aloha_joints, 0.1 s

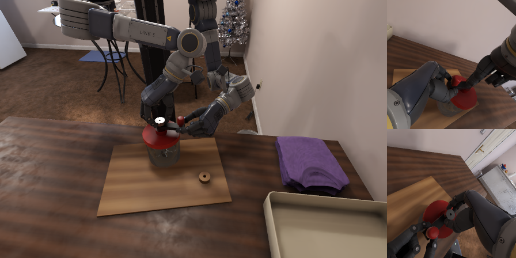R joints 0 102 -105 61 84 -113 139, 543 -78 173, 0 0 -100, 10 -100 0, 21, tips 15 27 124, 25 63 125, 5 64 125, -10 43 56, -22 42 51. L joints 8 37 -15 73 71 -72 13, 564 -19 152, -30 -86 -41, -94 33 0, 7, tips 16 -32 124, 15 -62 125, 6 -45 63, -10 -43 56, -22 -42 51. Torso joints 596. Base. Camera 1004 -111 556, -70 21 -68, 29 96 0
[0.140, 0.648, -0.256, 1.281, 1.244, -1.262, 0.230, 0.07, 0.016, -0.032, 0.124, 0.015, -0.062, 0.125, 0.006, -0.045, 0.063, -0.010, -0.043, 0.056, -0.022, -0.042, 0.051, -0.001, 1.775, -1.826, 1.057, 1.465, -1.965, 2.430, 0.22, 0.015, 0.027, 0.124, 0.025, 0.063, 0.125, 0.005, 0.064, 0.125, -0.010, 0.043, 0.056, -0.022, 0.042, 0.051, 0.596, 0.000, 0.000, 0.000]

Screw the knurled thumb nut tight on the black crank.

[0.141, 0.649, -0.256, 1.280, 1.244, -1.263, 0.230, 0.00, 0.021, -0.071, 0.103, 0.023, -0.024, 0.104, 0.006, -0.045, 0.063, -0.011, -0.043, 0.056, -0.022, -0.042, 0.051, 0.002, 1.797, -1.859, 1.078, 1.488, -1.932, 2.410, 0.08, 0.015, 0.029, 0.124, 0.024, 0.063, 0.124, 0.005, 0.063, 0.124, -0.010, 0.043, 0.055, -0.021, 0.041, 0.051, 0.596, 0.000, 0.000, 0.000]
